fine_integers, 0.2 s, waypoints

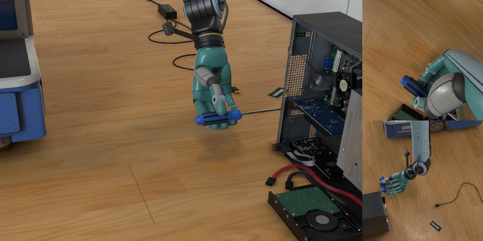R 431 619 88, 97 -2 -25, -25 -5 -97, 18, tips 19 39 148, 26 75 150, 5 73 149, -15 71 145, -33 70 130. Camera 1283 236 573, -83 29 -47, 32 95 3
43116,61865,8760,-14269,13796,-11322,1768,1925,3879,14781,2562,7513,14959,481,7342,14943,-1537,7099,14463,-3263,7021,12988

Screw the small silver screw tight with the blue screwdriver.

42830,62192,9138,-13506,13129,-12324,285,1827,5856,14091,2422,6317,14557,537,6636,14709,-1545,6873,14384,-3258,7020,12989
